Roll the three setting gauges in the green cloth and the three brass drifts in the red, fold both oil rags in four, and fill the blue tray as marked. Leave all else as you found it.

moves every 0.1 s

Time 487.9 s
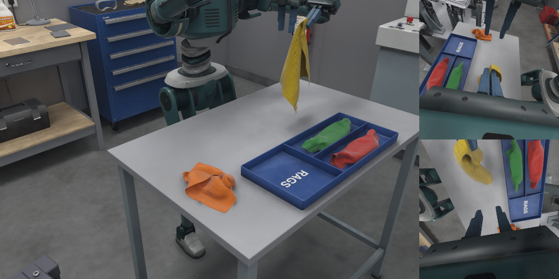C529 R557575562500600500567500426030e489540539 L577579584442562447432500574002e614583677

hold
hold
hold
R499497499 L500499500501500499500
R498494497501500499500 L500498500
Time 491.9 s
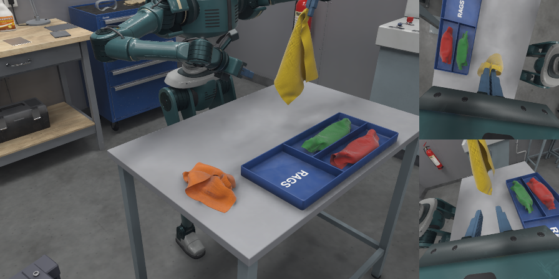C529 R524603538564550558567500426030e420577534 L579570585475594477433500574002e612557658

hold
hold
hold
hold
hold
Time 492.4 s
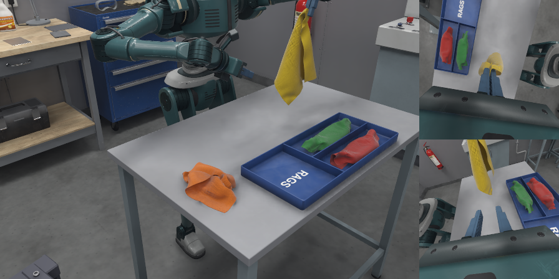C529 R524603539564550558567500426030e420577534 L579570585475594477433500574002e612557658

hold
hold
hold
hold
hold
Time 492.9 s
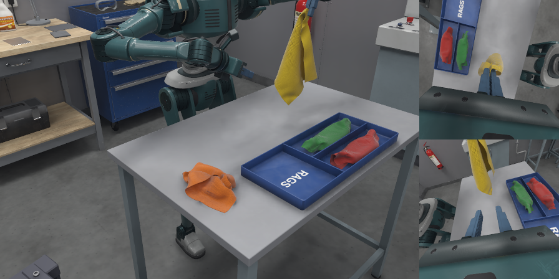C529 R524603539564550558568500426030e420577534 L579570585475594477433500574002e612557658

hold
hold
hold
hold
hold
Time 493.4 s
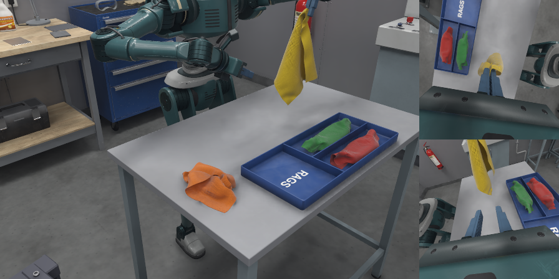C529 R524603539564550558568500426030e420577534 L579570585475594477433500574002e612557658

hold
hold
hold
hold
hold
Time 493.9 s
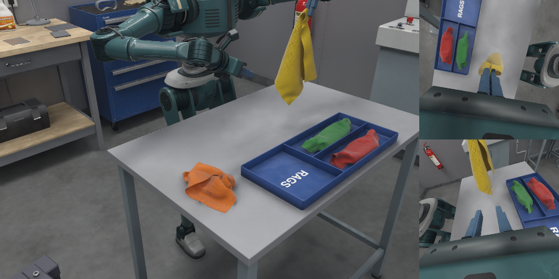C529 R524603539564550558567500426030e420577534 L579570585475594477433500574002e612557658

hold
hold
hold
hold
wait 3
R503501501
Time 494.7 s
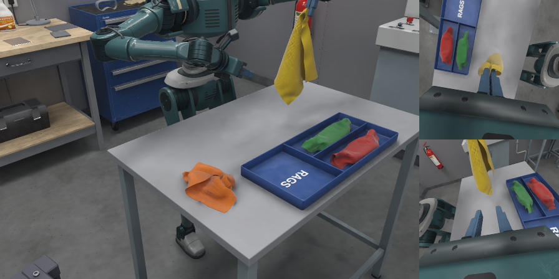C529 R524603538564550558567500426030e420577534 L579570585475594477433500574002e612557658

R508502503501500499500e506500497
R515505505501499499500e510501495
R521506506502499498497
R526508508502498498500
R528509510502498498500
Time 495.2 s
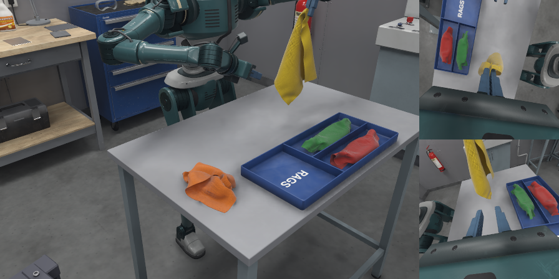C529 R532605541564547561569500428027e427579531 L579570585475594477433500574002e612557658

R529509511502498498500
R529509510502499498500
R528509510502499498500
R526508511502499498500
R525508511503498497500
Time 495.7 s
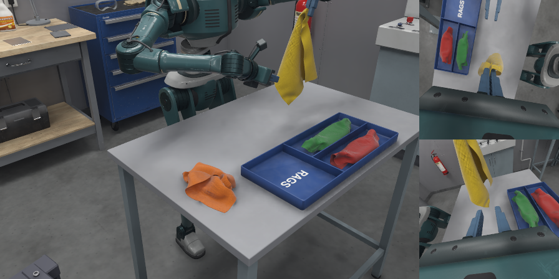C529 R547610547564543564571500430027e440585529 L579570585475594477433500574002e612557658

R524508511503498497497
R523508511502498498500
R522507512502499498500
R521507512502499498500
R520507512502499497500
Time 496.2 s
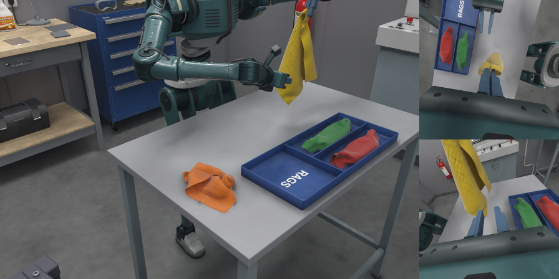C529 R559614553563537568573500432024e451591529 L579570585475594477433500574002e612557658

R519506512502498497500e518507502
R518506512502498498500e518506502
R517506513502498498497e517506503
R516507514502499498500
R515506513
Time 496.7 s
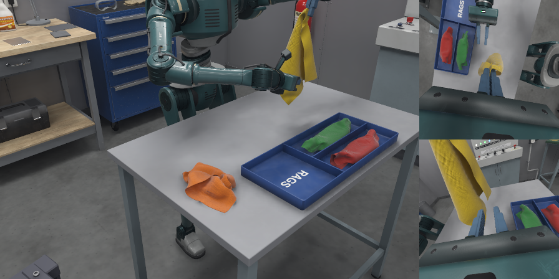C529 R568617560562531572576500435021e460595531 L579570585475594477433500574002e612557658

R513506513
R513506513
R512506512
R512506512500500500497
R510506513
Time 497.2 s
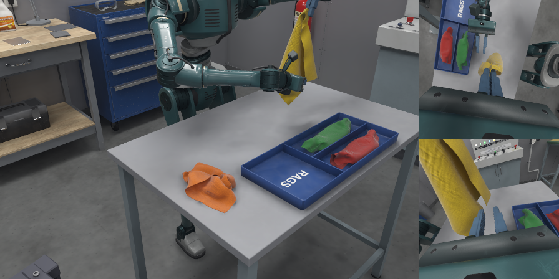C529 R575621567562531572576500435018e467597532 L579570585475594477433500574002e612557658

R509505513
R507504511
R506503509
R504502507
R503501505
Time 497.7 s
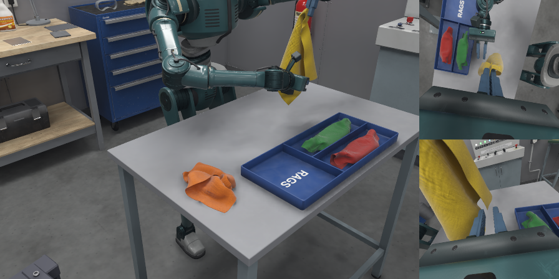C529 R578623572562531572576500435018e470599534 L579570585475594477433500574002e612557658

R501501504
hold
hold
hold
R501500500
R502500501
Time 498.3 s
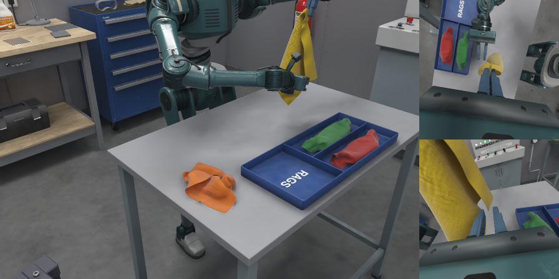C529 R579623573562531572576500435018e470599534 L579570585475594477433500574002e612557658

R503501503
R504501505
R505502506
R506502507
R507502508500500501500
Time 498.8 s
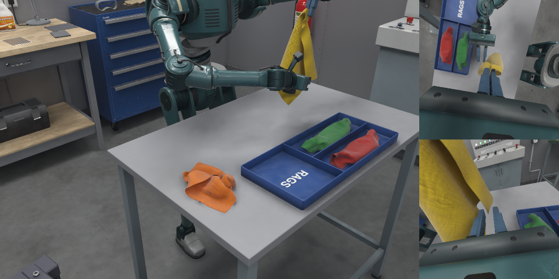C529 R581624576562531572576500435018e473599535 L579570585475594477433500574002e612557658

R507502508
R506501506
R505502506
R504501505
R504501504
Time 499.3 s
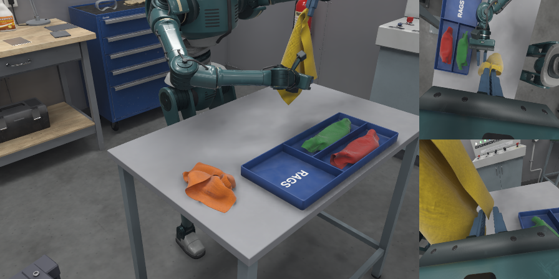C529 R584625579562532572576500435018e476600536 L579570585475594477433500574002e612557658

R503501502
hold
R500500501
hold
hold
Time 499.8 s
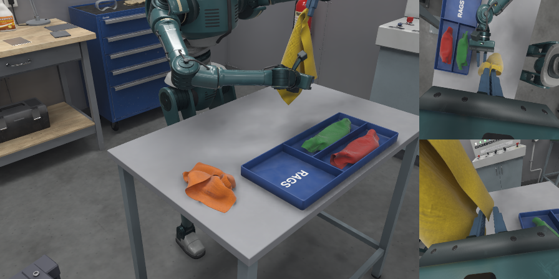C529 R585625580562532572576500435018e477600536 L579570585475594477433500574002e612557658

hold
R500500500500500500492
hold
hold
R500500500500500500496
hold
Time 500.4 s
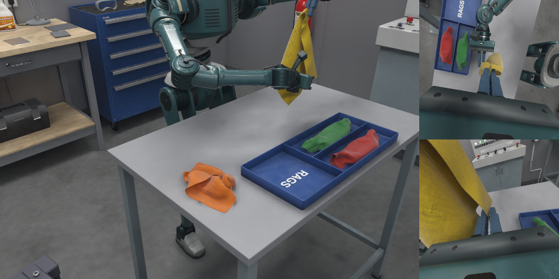C529 R585625580562532572576500435002e477600536 L579570585475594477433500574002e612557658

R500500500500500500497
hold
hold
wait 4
R498500498499500500500 L500500500500501500500
R496500496498500501500 L500500500499503500500
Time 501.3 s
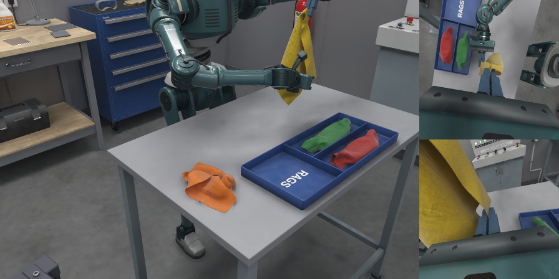C529 R584625580562532572576500435002e476600536 L579570585475594477433500574002e612557658

R491499493497501503500 L501501500497506499500
R487498490495501504500 L501501501496508499500
R483498487494501504500 L501502502496510498500
R482497485493501505500 L501502501495512498500
R482497485493501505500 L502503501495513498500
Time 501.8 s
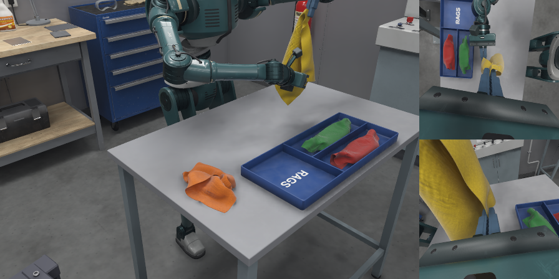C529 R578624574561542567574499433002e470593532 L579571586473593475445507584002e612559660

R483496485492502505500 L502503501494513498500
R483497486492502506500e486476491 L502503501494512498500
R483496487493501506500e487475492 L501503502494512498500
R484496487493501505500e488479494 L501503502495512498500
R485495488493501505500e490483496 L502503501495513498500
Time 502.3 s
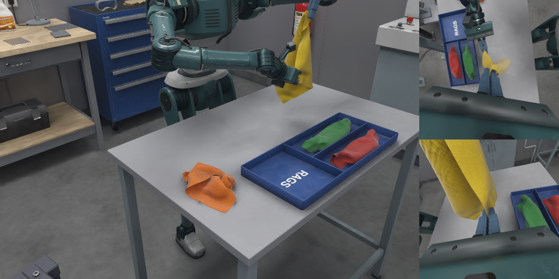C529 R569622567558556559573496431002e463582527 L580572586471591472466517592002e613563662

R486495489492502505500 L502504501495513499500
R487495490492502506500 L502504502494513498500
R488495491493501506500 L502504502494512498500
R489494491494501507500 L502504501494512498500
R489494491494501507500 L502504501493512498500
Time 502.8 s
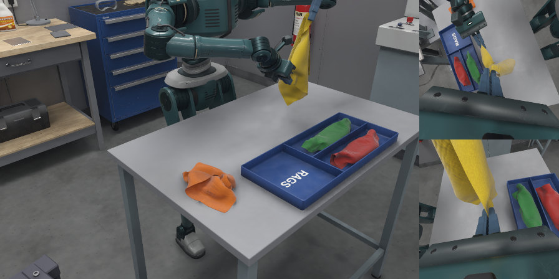C529 R562619561553569549571495430002e460573526 L581575587467590470488528595002e614566664

R489493491494501507500 L502504502493511497500
R489493493495501508500 L502505502493511497500
R489492493495501508500 L502506502493512497500
R490492493495501508500 L502506502493512498500
R490492492494501507500 L502505502493511498500e502505510
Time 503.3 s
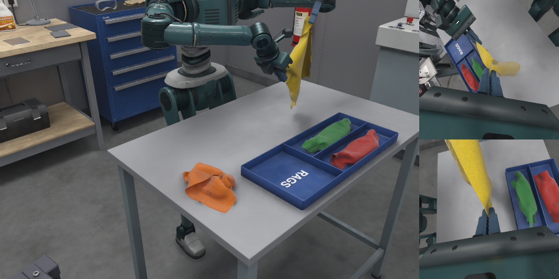C529 R557615557544580541570497429002e459565526 L582577588465587466510540591002e615571668

R491491493494501507500e501484501 L502506502493511498500
R491491494495501508500 L503506502493512497500
R492490495495501508500 L502506502493512497500
R491492494495501508500 L502508501493512497500
R492491495494502507500 L502507501493512498500
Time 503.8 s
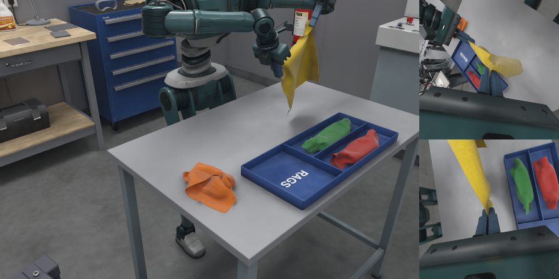C529 R552610554534589532569499428002e460558526 L583581589461584463530550581002e615573672

R493491495494502507500 L502507501494511498500
R493492496494501507500 L502506501493511497500
R494491496494500507500 L501507501493511496500
R494491497494500507500 L501507501492511496500
R494491497495500507500 L501507501492511496500
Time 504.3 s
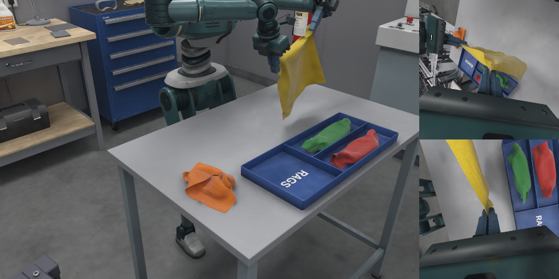C529 R549605551523595521568500426002e463551528 L584584589458582461548557567002e615577675

R494491497495500506500 L501508501493511496500
R494491497495500506500 L501508501493511496500
R494491498494500507500 L501508501492510496500
R495492498494500507500 L501508501492510496500
R495491498494500506500 L501508501493511496500
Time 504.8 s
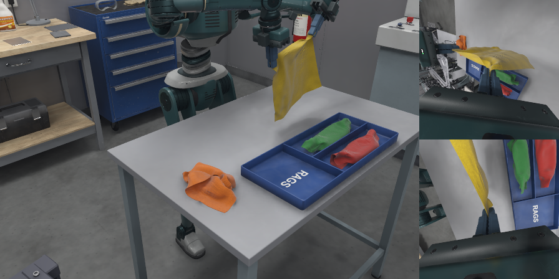C529 R546600550512599511568500426002e466546530 L584588590456579458564561548002e614582678

R495491498494500506500 L501508500493511496500
R495492498495500506500 L501508500493510497500
R497493499495500506500 L500508501493509497500
R497493500496500505500 L500507501495508497500
R498495500497500503500 L501505500496506497500
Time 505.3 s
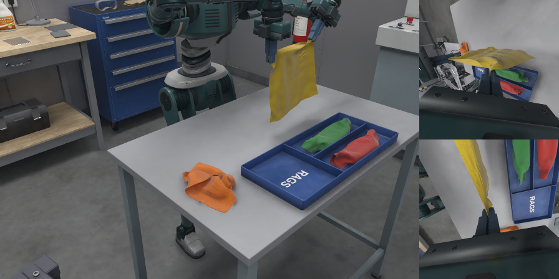C529 R544596550502600502568500426002e470541532 L584592590453577457574561528002e614585680

R498497499498500502500 L501503500497504498500
R499498499
L500501500500501500500
hold
hold
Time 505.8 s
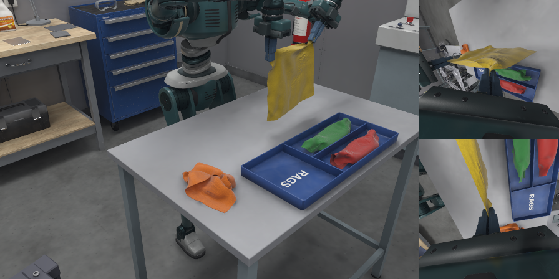C529 R543595549500600500568500426002e471540533 L584593590452577457576561524002e614586680

hold
hold
hold
R500500500
hold
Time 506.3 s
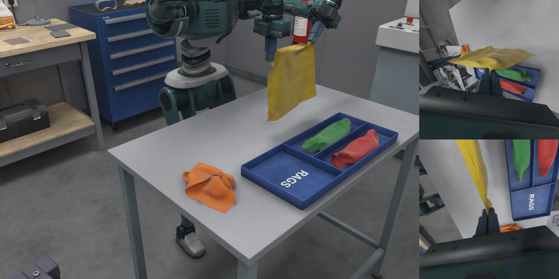C529 R543595549500600500568500426002e471540533 L584593590452577457576561524002e614586680

hold
hold
hold
hold
hold
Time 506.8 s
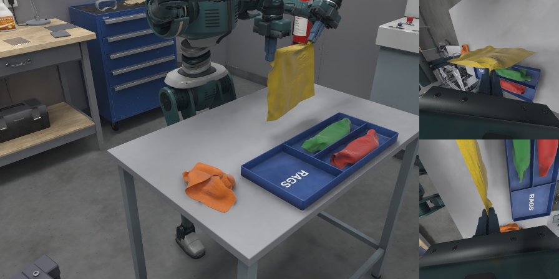C529 R543595549500600500568500426002e471540533 L584593590452577457576561524002e614586680

R501501499 L501502499
R501502497 L502505498
R502504495 L503509496500499500500
R503505493 L503513494501498500500
R504507493 L503516493501498501500
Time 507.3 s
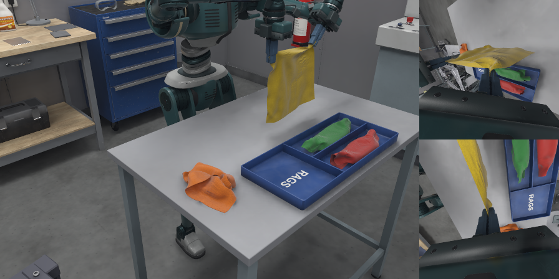C529 R544597548500600500568500426002e471541532 L585597589453577456576561525002e613587680

R503508493499501501500 L503518493501498501500
R502508494e503500501 L503518494501498501500
R502507496500500500500 L502516496501498501500
R501507497 L502514497501498501500
R500508497 L501513499502498501500
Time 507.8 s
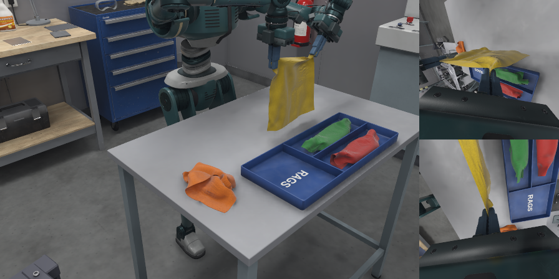C529 R545601545500600500568500426002e473542532 L586605586452576456573562529002e612591679

R499508499 L500511500
R498507501499501499500 L499510502
R496507504 L498509504
R495507505498500499500 L496508506
R494508507 L494507507
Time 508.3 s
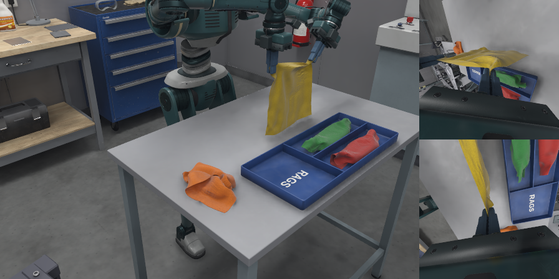C529 R544605546501600498567498426002e472543532 L585610587452576456572562530002e612593681

R493508508499500499500 L494507508
R492507508499500498500 L494507509
R492506507498500498500 L494506508
R493505507 L494506508
R493505507498500499500 L495505508
